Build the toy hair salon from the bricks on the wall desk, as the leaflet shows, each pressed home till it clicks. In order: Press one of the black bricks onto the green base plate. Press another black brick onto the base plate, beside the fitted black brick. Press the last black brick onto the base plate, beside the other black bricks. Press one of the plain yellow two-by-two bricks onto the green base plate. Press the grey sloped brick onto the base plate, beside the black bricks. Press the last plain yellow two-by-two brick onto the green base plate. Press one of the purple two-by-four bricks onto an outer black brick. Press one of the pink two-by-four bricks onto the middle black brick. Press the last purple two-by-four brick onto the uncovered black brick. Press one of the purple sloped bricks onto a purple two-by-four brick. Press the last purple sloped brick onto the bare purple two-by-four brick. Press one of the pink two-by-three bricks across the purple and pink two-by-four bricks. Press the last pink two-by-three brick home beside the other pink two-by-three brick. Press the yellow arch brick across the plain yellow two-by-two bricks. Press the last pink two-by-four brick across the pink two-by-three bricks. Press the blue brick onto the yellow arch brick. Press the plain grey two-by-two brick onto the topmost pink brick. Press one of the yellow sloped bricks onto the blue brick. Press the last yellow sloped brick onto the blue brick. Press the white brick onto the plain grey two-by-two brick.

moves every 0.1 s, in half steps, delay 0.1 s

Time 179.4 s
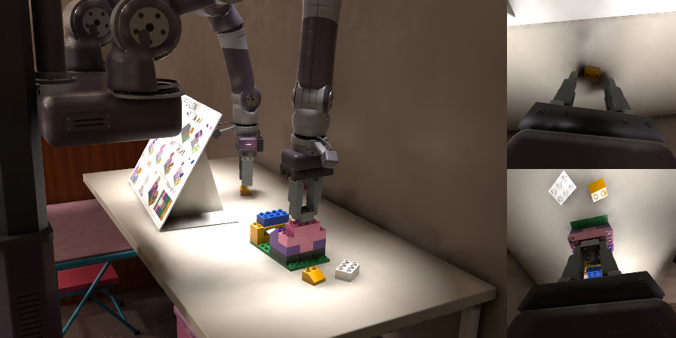C516 R524599508496600505414499449030e521471504 L494616614500600500488500599052e471493601

R496506498 L498524499
R496506498 L496518498
L500508500
hold
hold
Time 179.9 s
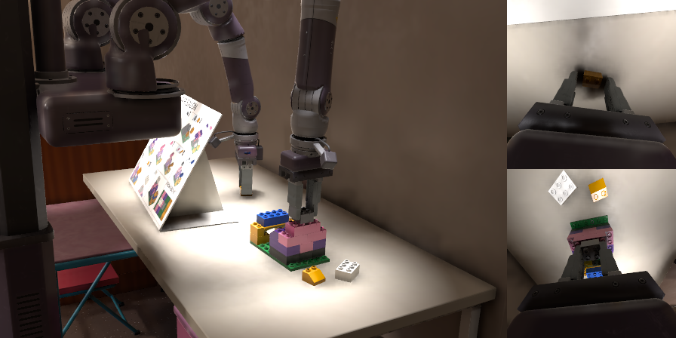C516 R524599508497600504414500449030e521472504 L494621614500600500488500599052e472498601

hold
R496502498 L498498499500500500460
R496498498 L498498499500500500460
R498496499 L498498499500500500460
L498498499500500500490
R498502499 L498498499500500500490
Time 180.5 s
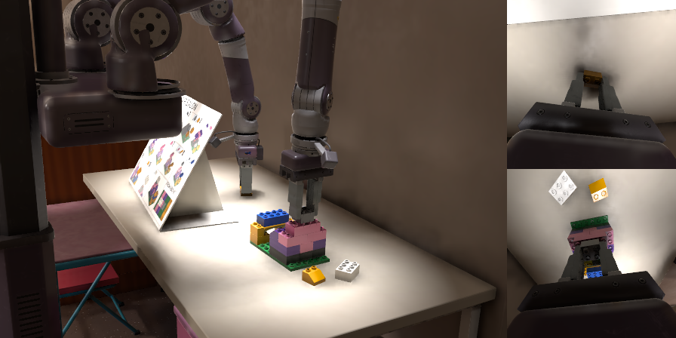C516 R524599508497600505414500449030e521472504 L494621614500600500488500599031e472498601

R498504499 L498498499500500500490
R498504499
R496504500
hold
hold
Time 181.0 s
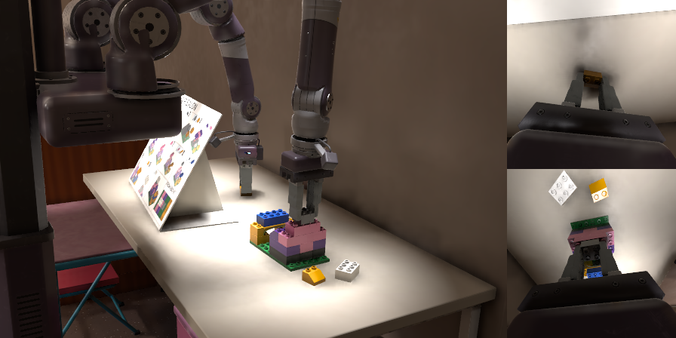C516 R524599508497600504414500449030e521472504 L494621614500600500488500599031e472498601

hold
hold
hold
L497498501
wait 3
R496510500
R496516500
